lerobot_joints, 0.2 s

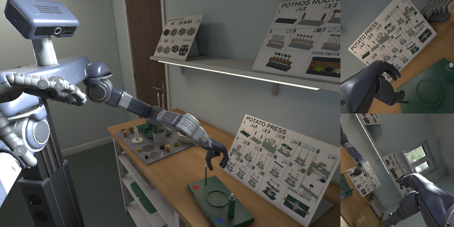R joints 81 70 -5 102 117 -102 -34, 321 -360 539, 67 23 -71, 36 73 58, 96, tips 15 -12 123, 21 106 124, 4 106 125, -13 107 122, -28 104 102. L joints 19 57 -70 80 15 -93 76, 593 121 145, 2 2 -100, -86 -50 -3, 35, tips 15 -22 124, 24 -72 125, 6 -72 125, -10 -40 66, -21 -40 59. Torso joints 708. Base. Camera 569 -629 675, -19 91 -37, 98 18 -6
{"right_j1.pos": 80.8, "right_j2.pos": 70.1, "right_j3.pos": -4.6, "right_j4.pos": 102.0, "right_j5.pos": 117.4, "right_j6.pos": -102.5, "right_j7.pos": -34.2, "right_grip.pos": 100, "right_thumb_x.pos": 14.9, "right_thumb_y.pos": -12.0, "right_thumb_z.pos": 123.1, "right_index_x.pos": 21.1, "right_index_y.pos": 105.6, "right_index_z.pos": 124.2, "right_middle_x.pos": 4.0, "right_middle_y.pos": 106.3, "right_middle_z.pos": 125.3, "right_ring_x.pos": -12.5, "right_ring_y.pos": 106.7, "right_ring_z.pos": 121.6, "right_little_x.pos": -28.1, "right_little_y.pos": 104.4, "right_little_z.pos": 102.2, "left_j1.pos": 19.5, "left_j2.pos": 57.4, "left_j3.pos": -70.0, "left_j4.pos": 79.9, "left_j5.pos": 15.2, "left_j6.pos": -93.3, "left_j7.pos": 75.9, "left_grip.pos": 36, "left_thumb_x.pos": 14.9, "left_thumb_y.pos": -22.1, "left_thumb_z.pos": 123.9, "left_index_x.pos": 23.6, "left_index_y.pos": -71.9, "left_index_z.pos": 125.4, "left_middle_x.pos": 5.9, "left_middle_y.pos": -71.8, "left_middle_z.pos": 125.3, "left_ring_x.pos": -9.7, "left_ring_y.pos": -39.9, "left_ring_z.pos": 66.0, "left_little_x.pos": -21.1, "left_little_y.pos": -39.5, "left_little_z.pos": 59.0, "t1.pos": 708.1, "forward.pos": 0.0, "left.pos": 0.0, "turn_left.pos": 0.0}

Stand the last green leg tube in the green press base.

{"right_j1.pos": 80.8, "right_j2.pos": 69.9, "right_j3.pos": -4.6, "right_j4.pos": 102.1, "right_j5.pos": 117.4, "right_j6.pos": -102.5, "right_j7.pos": -34.3, "right_grip.pos": 100, "right_thumb_x.pos": 14.9, "right_thumb_y.pos": -12.0, "right_thumb_z.pos": 123.1, "right_index_x.pos": 21.1, "right_index_y.pos": 105.6, "right_index_z.pos": 124.3, "right_middle_x.pos": 3.9, "right_middle_y.pos": 106.3, "right_middle_z.pos": 125.3, "right_ring_x.pos": -12.6, "right_ring_y.pos": 106.7, "right_ring_z.pos": 121.6, "right_little_x.pos": -28.1, "right_little_y.pos": 104.3, "right_little_z.pos": 102.2, "left_j1.pos": 29.3, "left_j2.pos": 55.5, "left_j3.pos": -71.0, "left_j4.pos": 88.1, "left_j5.pos": 15.8, "left_j6.pos": -94.9, "left_j7.pos": 71.9, "left_grip.pos": 37, "left_thumb_x.pos": 15.0, "left_thumb_y.pos": -21.9, "left_thumb_z.pos": 123.9, "left_index_x.pos": 23.6, "left_index_y.pos": -72.4, "left_index_z.pos": 125.4, "left_middle_x.pos": 5.9, "left_middle_y.pos": -72.3, "left_middle_z.pos": 125.3, "left_ring_x.pos": -9.9, "left_ring_y.pos": -40.5, "left_ring_z.pos": 65.2, "left_little_x.pos": -20.9, "left_little_y.pos": -39.7, "left_little_z.pos": 58.8, "t1.pos": 709.1, "forward.pos": 0.1, "left.pos": -0.1, "turn_left.pos": 0.0}
